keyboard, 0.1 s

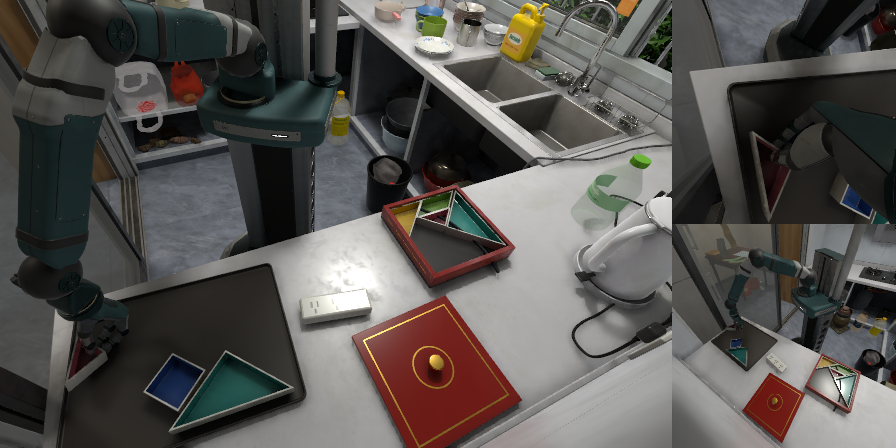R -434 695 258, -33 79 -51, 43 61 67, 3, tips 15 38 124, 21 55 126, 4 57 125. Base. Camera 1494, 4 76 65, 100 -5 0

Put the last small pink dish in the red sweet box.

> r14 x3
